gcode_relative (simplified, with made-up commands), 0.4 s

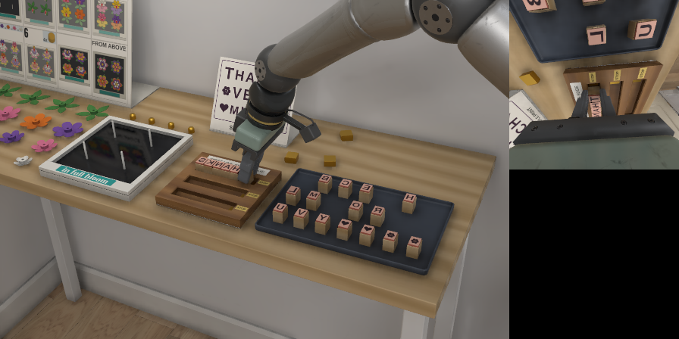R 702 -172 37, 29 0 -96, 1 100 0, 21. Base. Camera 204 720 705, 40 -74 -55, -89 -45 -4

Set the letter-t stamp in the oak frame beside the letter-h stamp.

G91 G1 X1.3 Y0.1 Z-0.7 A0.0 B0.0 C0.0 S0.0
